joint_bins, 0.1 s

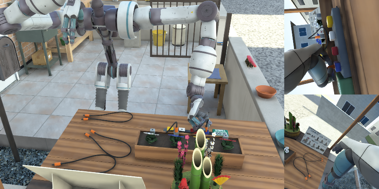R joints 120 21 -63 112 70 -114 81, 598 69 567, 1 0 -100, 100 0 1, 119, tips 21 -14 152, 30 130 154, 6 130 155. L joints -14 106 -25 106 128 47 -89, 570 710 81, 57 68 -46, -79 61 -7, 0, tips 22 -41 132, 27 -69 136, 9 -56 78. Torso joints 497. Camera 1709 599 926, -85 -17 -50, -19 98 -2

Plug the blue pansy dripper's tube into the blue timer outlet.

128 128 128 128 128 128 128 255 128 128 128 128 128 128 128 128 128 128 128 128 128 128 128 128 0 128 130 129 128 126 129 128 128 128 128
